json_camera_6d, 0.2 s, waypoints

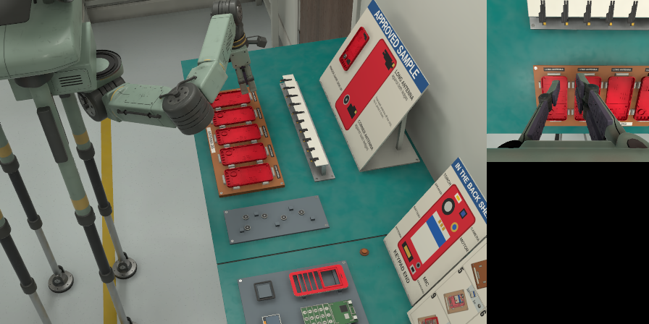R 10 -232 1837, 22 68 70, 17 68 -71, 28. Base. Camera 1203, -5 -72 -70
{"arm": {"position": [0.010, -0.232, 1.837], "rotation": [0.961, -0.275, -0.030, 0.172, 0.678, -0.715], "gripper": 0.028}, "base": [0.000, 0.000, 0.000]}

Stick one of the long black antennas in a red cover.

{"arm": {"position": [0.060, -0.254, 1.859], "rotation": [0.939, -0.331, -0.090, 0.171, 0.679, -0.714], "gripper": 0.022}, "base": [0.000, 0.000, 0.000]}
